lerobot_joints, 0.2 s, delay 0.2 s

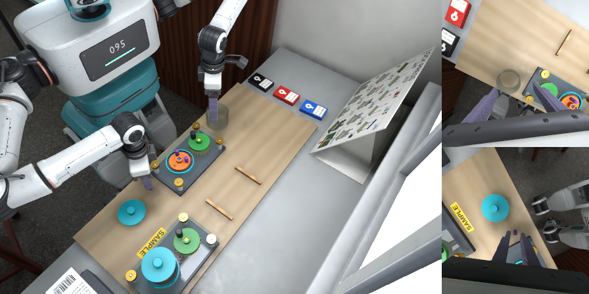R joints 84 41 -90 125 -96 90 26, 349 -134 62, 0 0 -100, -84 54 0, 26. L joints 126 46 -123 133 -76 70 118, 326 181 120, 1 -1 -100, 66 -75 1, 97. Torso joints 307. Base. Camera 820 -324 909, -38 42 -82, 73 68 0
{"right_j1.pos": 83.7, "right_j2.pos": 41.0, "right_j3.pos": -89.6, "right_j4.pos": 124.5, "right_j5.pos": -95.9, "right_j6.pos": 89.8, "right_j7.pos": 26.1, "right_grip.pos": 21, "left_j1.pos": 126.2, "left_j2.pos": 46.2, "left_j3.pos": -123.3, "left_j4.pos": 132.7, "left_j5.pos": -75.6, "left_j6.pos": 69.6, "left_j7.pos": 118.4, "left_grip.pos": 76, "t1.pos": 307.5, "forward.pos": 0.0, "left.pos": 0.0, "turn_left.pos": 0.0}

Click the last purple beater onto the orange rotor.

{"right_j1.pos": 83.7, "right_j2.pos": 41.1, "right_j3.pos": -89.6, "right_j4.pos": 124.6, "right_j5.pos": -95.9, "right_j6.pos": 89.8, "right_j7.pos": 26.2, "right_grip.pos": 21, "left_j1.pos": 124.3, "left_j2.pos": 50.0, "left_j3.pos": -126.9, "left_j4.pos": 134.9, "left_j5.pos": -80.9, "left_j6.pos": 68.9, "left_j7.pos": 118.2, "left_grip.pos": 76, "t1.pos": 307.5, "forward.pos": 0.0, "left.pos": 0.0, "turn_left.pos": 0.0}
